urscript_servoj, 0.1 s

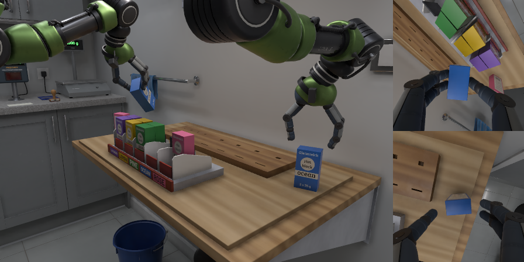R joints 4 26 63 40 -99 66, 626 -180 146, 13 5 -99, 35 -94 0, 78, tips 0 -48 145, 12 48 147, -12 47 147. L joints 5 -17 131 -32 -109 -56, 401 304 249, 49 5 -87, -60 74 -30, 29, tips 0 23 145, 12 -23 147, -12 -22 147. Torso joints 837. Base. Camera -16 -538 338, 60 76 -25, 79 -62 0
servoj([0.0681, 0.4555, 1.1052, 0.6941, -1.7320, 1.1464]) # right
rq_move(96) # right
set_thumb([0.000, -0.048, 0.145]) # right
set_index([0.012, 0.048, 0.147]) # right
set_middle([-0.012, 0.047, 0.147]) # right
servoj([0.0831, -0.3029, 2.2938, -0.5668, -1.8975, -0.9694]) # left
rq_move(197) # left
set_thumb([0.000, 0.023, 0.145]) # left
set_index([0.012, -0.023, 0.147]) # left
set_middle([-0.012, -0.022, 0.147]) # left
set_torso([0.837])
set_base([0.000, 0.000, 0.0000])

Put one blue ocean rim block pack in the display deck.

rq_move(95) # right
servoj([-0.1182, -0.3292, 2.3211, -0.7311, -1.7806, -1.3599]) # left
rq_move(227) # left
set_thumb([0.000, 0.013, 0.142]) # left
set_index([0.012, -0.014, 0.144]) # left
set_middle([-0.012, -0.013, 0.144]) # left
set_base([0.000, 0.000, -0.0003])
